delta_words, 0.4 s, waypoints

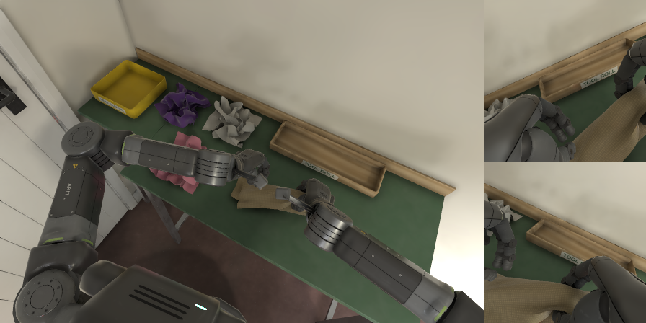R 174 691 307, -23 96 18, 48 -5 88, 18, tips 16 32 123, 23 66 125, 6 65 125, -10 43 56, -22 42 51. L 74 692 363, 27 96 -11, -49 4 -87, 7, tips 15 -40 123, 24 -62 125, 6 -61 124, -10 -41 62, -21 -40 56. Base. Camera 775, 3 85 52, 100 -4 0

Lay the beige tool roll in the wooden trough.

R right 9 up 6 away 7 tipaway 0 close 15t501510497i499495499m500495498r500499500l501499501 L right 8 up 7 away 7 tipaway 0 close 7t499497502i500507501m500507501r500500505l500501504
